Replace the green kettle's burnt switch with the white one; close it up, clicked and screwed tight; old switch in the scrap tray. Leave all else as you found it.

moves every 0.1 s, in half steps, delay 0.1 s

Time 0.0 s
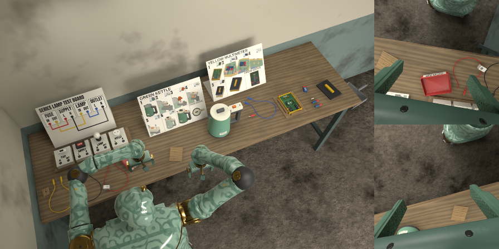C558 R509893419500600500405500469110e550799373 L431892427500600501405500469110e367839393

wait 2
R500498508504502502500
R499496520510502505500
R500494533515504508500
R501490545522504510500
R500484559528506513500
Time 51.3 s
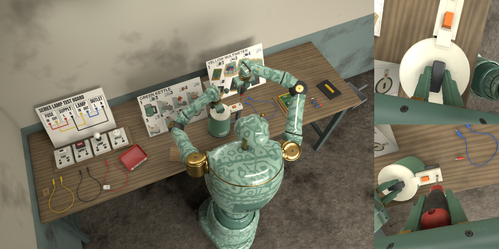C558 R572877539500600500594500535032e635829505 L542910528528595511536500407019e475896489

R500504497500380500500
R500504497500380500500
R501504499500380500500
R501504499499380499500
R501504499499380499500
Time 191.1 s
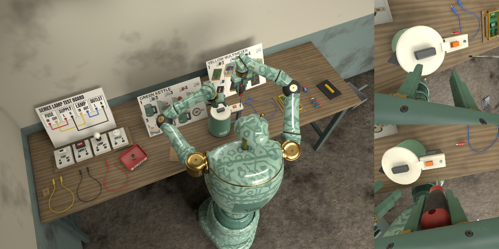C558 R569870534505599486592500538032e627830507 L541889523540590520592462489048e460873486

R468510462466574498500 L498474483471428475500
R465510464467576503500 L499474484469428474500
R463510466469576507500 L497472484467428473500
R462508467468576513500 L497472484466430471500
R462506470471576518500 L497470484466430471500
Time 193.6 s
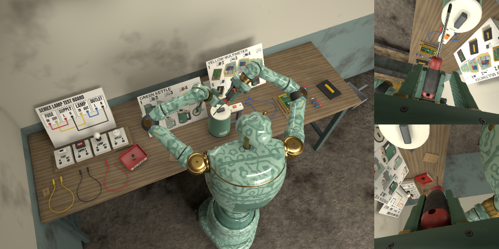C558 R549862517440572464552501415032e643853513 L538856511557574535448500585048e445844466

R501472501499500501500e500464492 L501472501e502474496
R500482500e502470493 L500482500e500480497
hold
hold
hold
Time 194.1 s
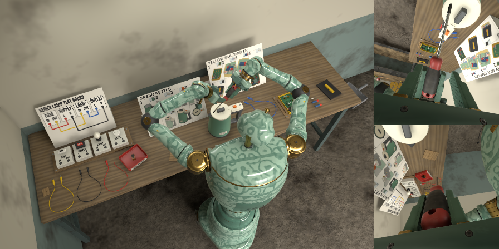C558 R549857518440571464552500415032e643845511 L538851512557575535448500585048e446838465

hold
hold
B500501498
B500502492
B501504484
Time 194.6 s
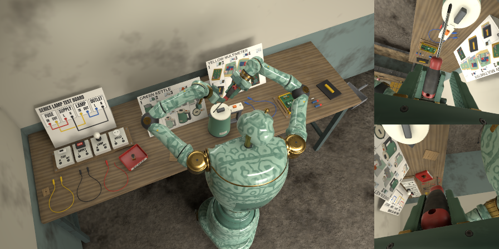C558 R549857518440571464551500414032e643845511 L538851512557575534448500586048e446839466

B502507475
B503510466
B503511459
B503513452
B504515444
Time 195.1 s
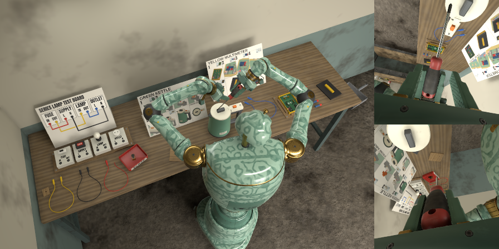C558 R556857520437571470542500409032e649845503 L544851515560574528457500590048e448839479

L501498499 B505517437
B505518433
B505520429
B506521425
B506521422
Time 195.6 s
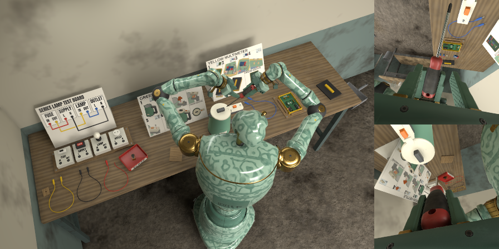C558 R574857521431571489517500401032e659845482 L562851519566575511483500599048e458839507

B506522419
B506522419
B507522419
B507522420
B506522421
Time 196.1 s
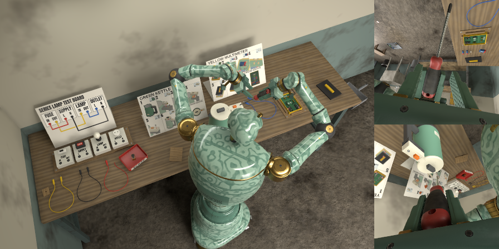C558 R594857515431571510486500401032e663845453 L582851517566575491514500599048e479838537

B506521425
B506519428
B505518433
B504517438
B504516443
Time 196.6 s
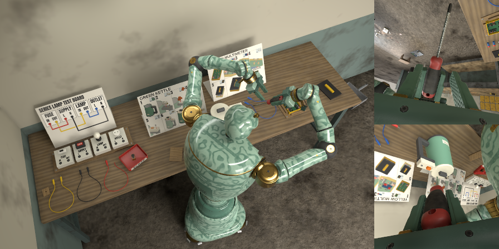C558 R610857506436571529459500409032e659845427 L599851511561575473540500591048e506838559

B504514450
B503511458
B502509466
B502507474
B501505483
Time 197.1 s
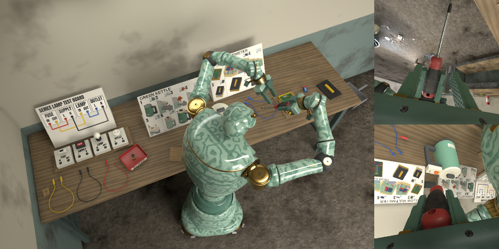C558 R618857498442571539445500417032e653845411 L608851505556575463555500584048e525838568

B500503492
hold
hold
hold
hold
L503506494
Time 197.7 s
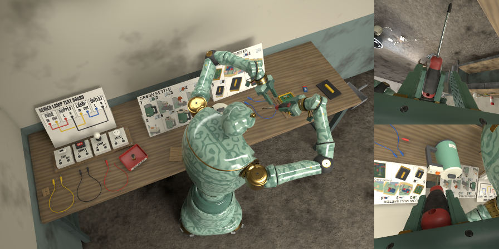C558 R619857497443571540443500418032e651845408 L609851505555575462557500582048e529838570

L508512490
L515522487501502499500
L521530484
L524532481
L522532480
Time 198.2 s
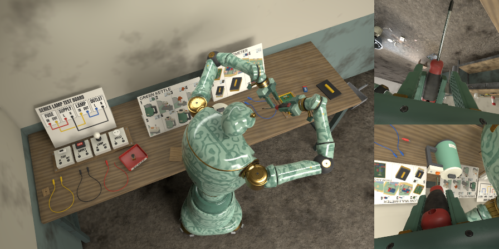C558 R619857497443571540443500418032e651845408 L612856502555574462557499582048e532841569

L518524484
L512516489
L504508496
hold
hold
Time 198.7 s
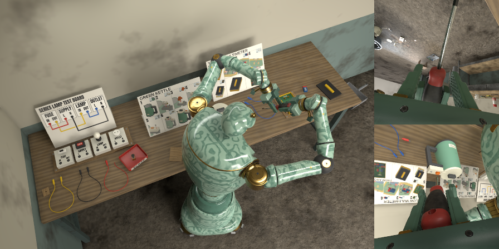C558 R619857497443571540443500418032e651845408 L616862499555574462557499582048e537843568

L500498500500500500460
L500498500500500500460
L499500499500500500460
L499500499499500499490
L499500499500500500490
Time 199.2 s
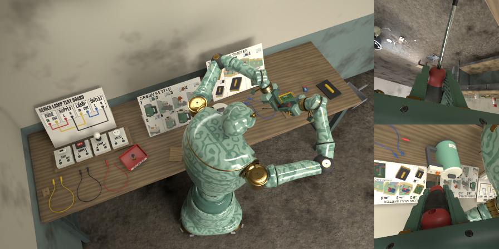C558 R619857497443571540443500418032e651845408 L617862499555574462557499582026e537844568

L497498500500500500490
hold
hold
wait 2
R500498500500500500530
hold
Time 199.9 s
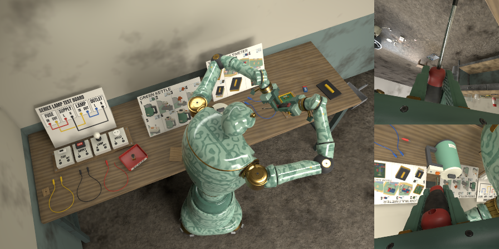C558 R619857497443571540443500418032e651845408 L616862499555574462557500582026e537844568

R499500499
hold
R503494494
R512482489
R528464480
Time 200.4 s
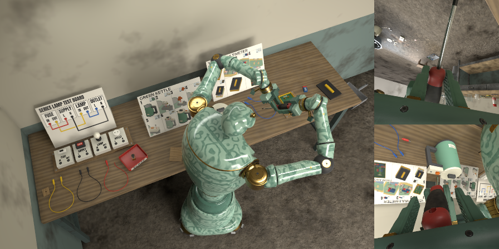C558 R619856497442571540443500418062e651845408 L616862499555574462557500582026e537844568

R543446469
R548446454
R546464437
R538494420 L497500508501498501500
R530524402 L493504525503496503500
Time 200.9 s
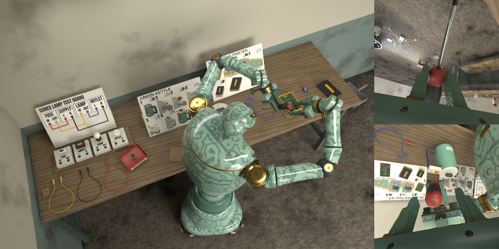C558 R631846484443571540443500418062e651839400 L616862499555574462557500582026e537844568

R525544394 L485508554504492504500
R521552389 L475512588505486509500
R520554388 L468516610505484512500
R521554389 L462518619506482513500
R521554389 L455518620508482512500
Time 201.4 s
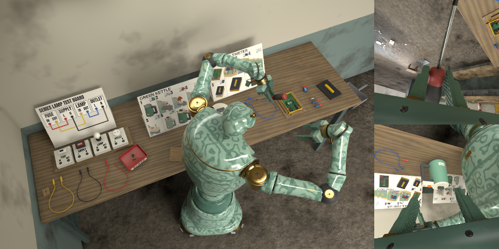C558 R638858455443571541443501418062e649847373 L610865520553579471548500588026e525845572

R522554388 L448518615508482515500
R521552392 L439518612506482516500
R519550396 L432518610506480513500
R517542412 L427520607506480513500
R510530440 L422520601505482514500
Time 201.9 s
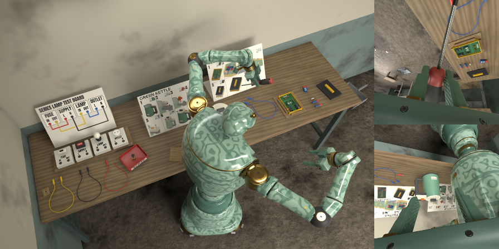C558 R644872426443571541443501418062e637852348 L594871551547587484532500595026e504847574

R507518466 L415518596503482516500
R502508487 L411518592503482516500
L404518587503480516500
L400518580503480516500
L394518574503482516500
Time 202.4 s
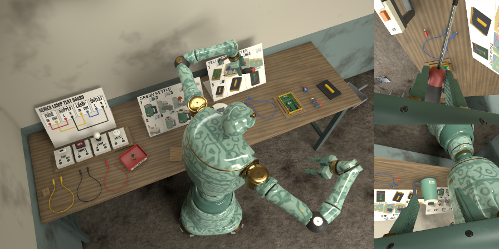C558 R646875420443571540443500418062e632853343 L573875574538592493517500599026e484850571

L391518567502482514500
L387518563501482516500
L384518557501482516500
L382518548501480516500
L378516538501480516500
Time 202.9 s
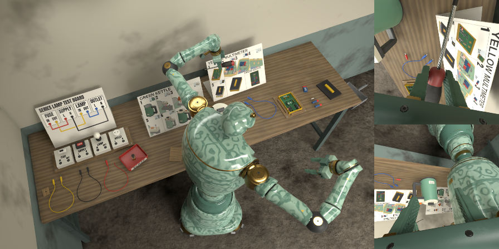C558 R645875420443572540443500418062e632853343 L539881593524597500498501600026e467852564

L375516532501482516500e447510462
L374516528498482515500e451514461
L373518521498482515500e455508460
L374518509498482515500e453508454
L374516501498482515500
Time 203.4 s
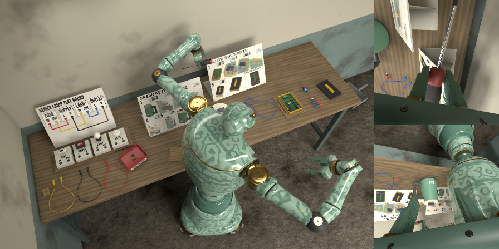C558 R645875420443572540443500418062e632853343 L505886600511599502480500598026e452855552

L380514498496482514500
L400512497498484513500
L431506498498490510500e481502474
L462502500e492506488
L486500499500498503500
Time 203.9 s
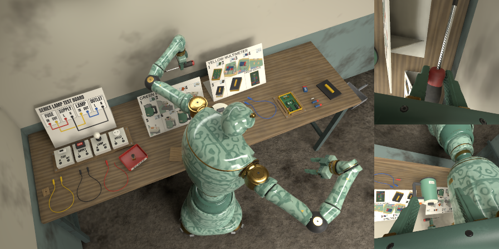C558 R645875420443572540443500418062e632853343 L479890599500600500468500595026e443856541

hold
hold
hold
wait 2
L501500501
hold
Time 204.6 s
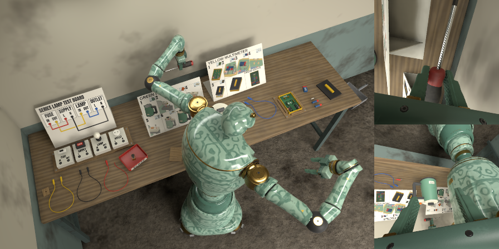C558 R645875420443572540443500418062e632853343 L478890599500600500467500594026e442856540

hold
hold
hold
Le497480497
Le495460491
Le495450488
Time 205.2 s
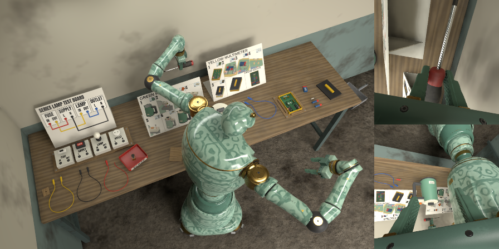C558 R645875420443572540443500418062e632853343 L479890600499600500467500594026e442854540

Le498450489
L499498499e501446489
Le503444489
Le506442489
Le510440491
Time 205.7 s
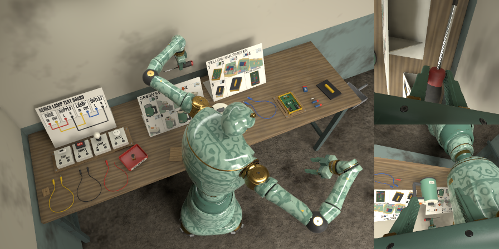C558 R645875420443572540443500418062e632853343 L479890599499600500467500594026e442840538

L499500499499498499500e516438491
Le520438492
L497498500e524438494
Le529438493
Le534440496
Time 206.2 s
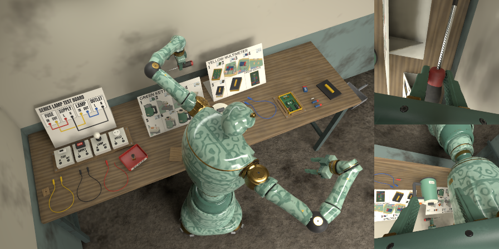C558 R645875420443572540443500418062e632853343 L479890599500600499467501594026e447823536

Le538442498
Le544444498
L499498501503500500500e537456499
Le518478499
hold
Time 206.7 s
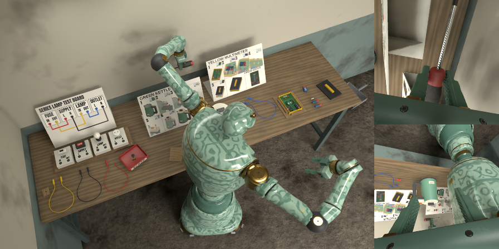C558 R646875420443572540443500418062e632853343 L479890599500600500467500594026e458809536

hold
hold
L499514501e490516504
L497534503e480532510
L495564507504500502500e482538519
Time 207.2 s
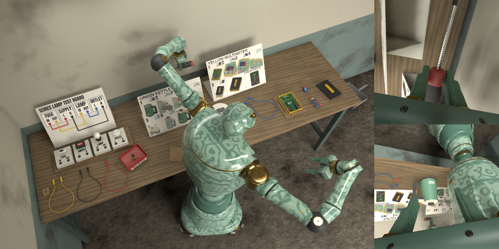C558 R646875420443571540443500418062e632853343 L479892600500600500467500594026e457809536

L494588511506500503500
L494600511504500502500
L495604510504500502500
L497606506
L496606504
